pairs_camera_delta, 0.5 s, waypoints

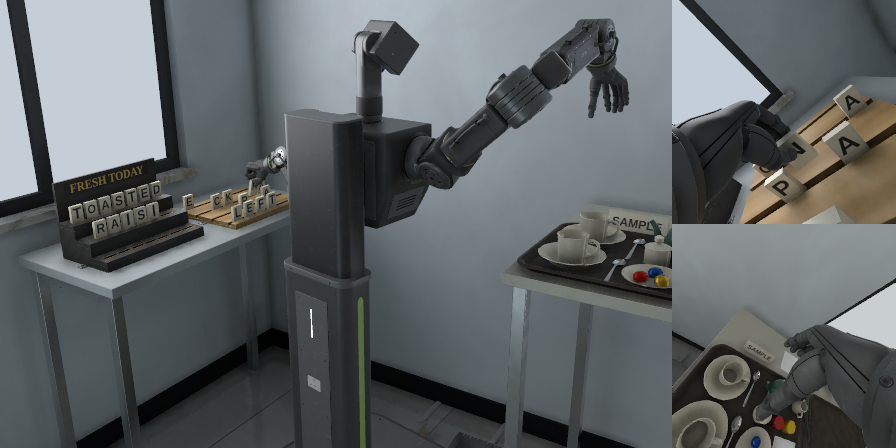R 610 -260 1636, 2 95 32, 70 -24 67, 81, tips 13 -10 103, 18 89 104, 3 90 105, -11 90 102, -24 88 86. L -281 -142 2434, -35 76 55, 73 59 -35, 6, tips 13 -29 104, 20 -48 105, 6 -48 105, -8 -34 52, -17 -33 47. Base. Camera 713, -3 -95 -32

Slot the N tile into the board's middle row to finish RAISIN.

L: position x=-73 y=-17 z=-88 rotation rx=-0.7 ry=-0.6 rz=+0.5 grip=-6 thumb thumb_x=+1 thumb_y=-15 thumb_z=-5 index index_x=-1 index_y=+6 index_z=-2 middle middle_x=-1 middle_y=+7 middle_z=-3 ring ring_x=+0 ring_y=+0 ring_z=-3 little little_x=+0 little_y=+0 little_z=-2 | base forward=+0 left=+0 turn_left=+0.0
